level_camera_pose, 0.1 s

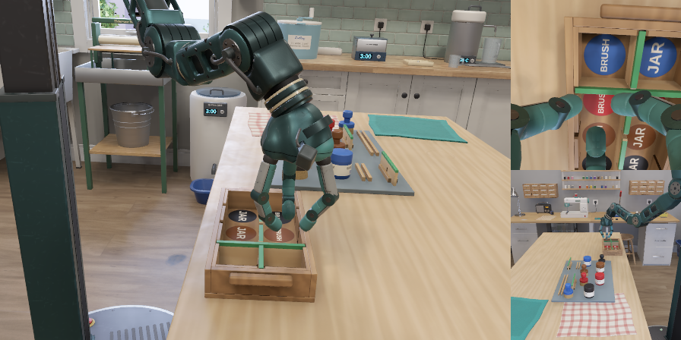R 62 286 576, 0 100 0, -88 0 47, 29, tips 0 -23 152, 21 12 153, -18 10 153. Base. Camera 1251, 2 35 93, 100 -4 0
R516572394500600500412500547029t500500500i500500500m500500500 B500500500

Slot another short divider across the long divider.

R520565402508599491409511540034t500497500i501500500m497502500
